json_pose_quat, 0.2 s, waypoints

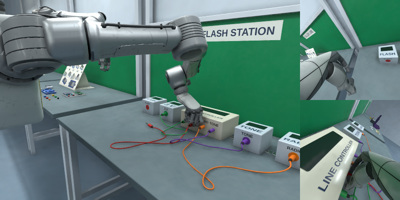R 692 -200 37, 7 12 -99, -4 -99 -12, 0, tips 18 41 122, 19 63 123, 7 48 68, -11 47 60. L 524 246 254, 3 -4 -100, -76 -64 1, 9, tips 17 -33 122, 18 -69 124, 7 -47 80, -11 -43 71. Base. Camera -13 -731 376, 63 73 -25, 76 -65 0
{"right": {"position": [0.692, -0.200, 0.037], "rotation": [0.060, -0.997, 0.023, -0.036], "gripper": 0.000, "thumb": [0.018, 0.041, 0.122], "index": [0.019, 0.063, 0.123], "middle": [0.007, 0.048, 0.068], "ring": [-0.011, 0.047, 0.060]}, "left": {"position": [0.524, 0.246, 0.254], "rotation": [0.014, 0.906, -0.422, 0.022], "gripper": 0.009, "thumb": [0.017, -0.033, 0.122], "index": [0.018, -0.069, 0.124], "middle": [0.007, -0.047, 0.080], "ring": [-0.011, -0.043, 0.071]}, "base": [0.000, 0.000, 0.000]}

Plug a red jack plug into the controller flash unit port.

{"right": {"position": [0.695, -0.201, 0.037], "rotation": [0.060, -0.997, 0.023, -0.037], "thumb": [0.019, 0.051, 0.118], "index": [0.021, 0.052, 0.118], "ring": [-0.011, 0.046, 0.060]}, "left": {"position": [0.524, 0.245, 0.254], "thumb": [0.018, -0.033, 0.122]}}
